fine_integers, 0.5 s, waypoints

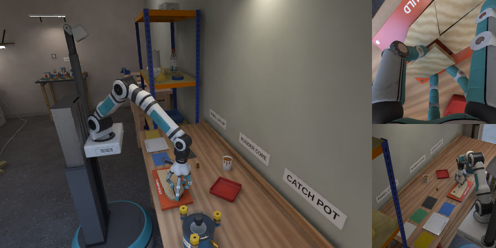R 468 -414 61, -10 0 -99, 99 2 -10, 48, tips 0 -33 147, 100 -33 140, 19 26 147, -18 25 147, -98 -32 141. Base. Camera 325 -1250 780, 20 89 -40, 98 -22 -1
46758,-41398,6055,-21395,-21920,1099,4759,0,-3253,14737,10030,-3267,13964,1888,2556,14679,-1813,2524,14694,-9780,-3158,14081,0,0,0

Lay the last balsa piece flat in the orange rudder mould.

46857,-41173,6049,-21394,-21926,1098,3302,0,-2526,14497,10401,-3378,13667,1795,2091,14533,-1635,1975,14513,-9840,-3207,14036,-11,0,1
